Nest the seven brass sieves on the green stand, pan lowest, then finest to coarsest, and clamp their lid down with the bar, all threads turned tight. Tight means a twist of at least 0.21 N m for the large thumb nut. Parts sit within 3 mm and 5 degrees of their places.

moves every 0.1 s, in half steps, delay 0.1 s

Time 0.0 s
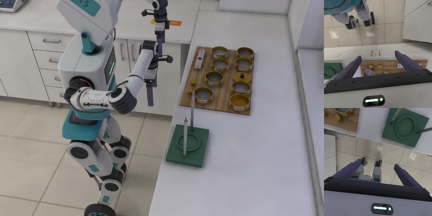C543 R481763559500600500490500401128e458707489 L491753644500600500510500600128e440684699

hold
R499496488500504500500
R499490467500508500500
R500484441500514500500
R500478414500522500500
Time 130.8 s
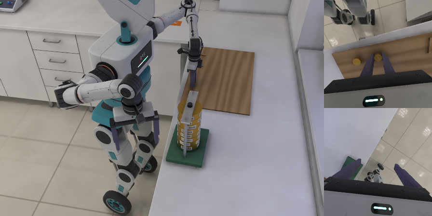C543 R472728452500600500402500479128e411694481 L536809637500600500529500596028e530727711

hold
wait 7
L500480500
L500456498
L501426488500498500500
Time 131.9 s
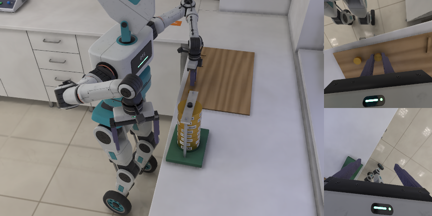C543 R472728452500600500402500479128e411694481 L536805637500600500529500596028e529726711

L499404474500492500500e511458482
L496404448500480500500
L493412424500470500500
L492420410500466502500
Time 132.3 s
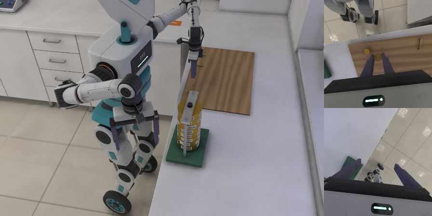C543 R472728452500600500402500479128e411694481 L535784627501600500515500599028e535715702

L492424406500464502500
L494424406500464500500e522432405
L494424408498464500500e510436408
L492426408498464500500e502442412
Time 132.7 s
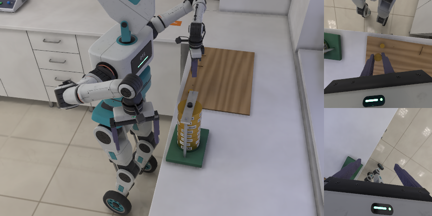C543 R472728452500600500402500479128e411694481 L533767606500600501487499599028e540700680

L492426406498464500500e494446410
L494424406498466498500e486448409
L494426406498466498500e480452411
L492428406498464500500e472458407
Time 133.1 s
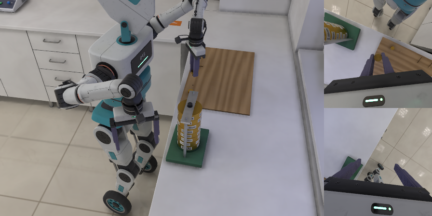C543 R472728452500600500402500479128e411694481 L531748582500600501457499590028e538688659

L492434402498464500500e466466402
L493444396498472500500e463476396
L493456390498482498500e459488390
L493476388498492498500e459504386
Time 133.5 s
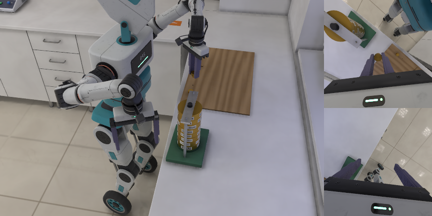C543 R472728452500600500402500479128e411694482 L530737562500600501442499581028e529683635

L493494392e457518388
L496508418e466520418
L498514452498500498500
L503510480
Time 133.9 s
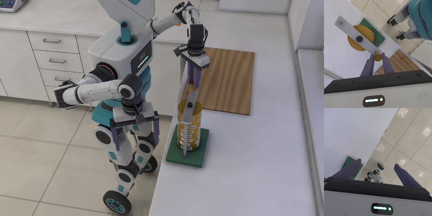C543 R472729452500600500402500479128e411694481 L528738543500600501441499581028e521687616

hold
hold
L500500500
L500500500500496500500
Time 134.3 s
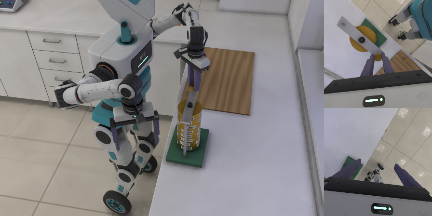C543 R472728452500600500402500479128e411694481 L528738543500600500441500581028e521687616

L500502500500474500500
L498506500500450500500
L498508498500434500500
L498508498500430500500e492492500
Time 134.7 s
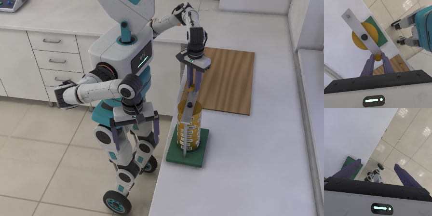C543 R472728452500600500402500479128e411694481 L528740543500600500417500556028e521687616

L498510498500446500500e494492502
L500512500500468500500e498496502
L500512500500486500500
L500510500
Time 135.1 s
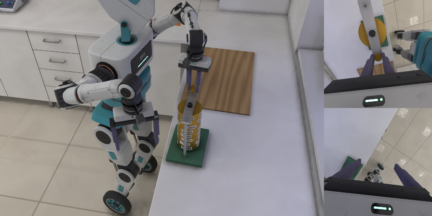C543 R472729452500600500402500479128e411694481 L528742543500600500405500531028e520686616

L500508500
hold
hold
hold
L498504498500548500500
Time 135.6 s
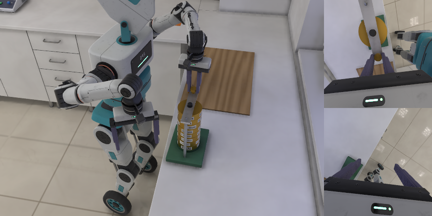C543 R472728452500600500402500479128e411694481 L528743543500600500405500531028e521686616

L498504498500598500500
L498504498500616502500e514516501
L498504498500618502500
L498504498500618500500
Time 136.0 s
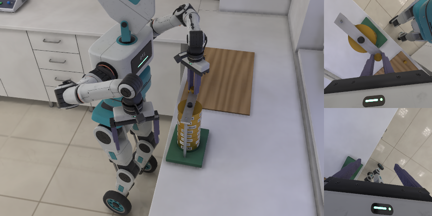C543 R472728452500600500402500479128e411694481 L528743543501600500466500594028e524689616

L498504498500618502500e512516499
L498504498500618502500
L498504498500616500500
L498504498500616500500e508516496
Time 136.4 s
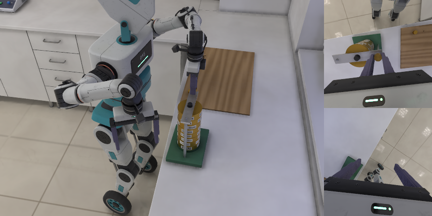C543 R472728452500600500402500479128e411694481 L528743543501600500542500591028e526693616

L498504498500618500500
L498504498500618500500
L498504498500618500500e506512496
L498504498500618500500
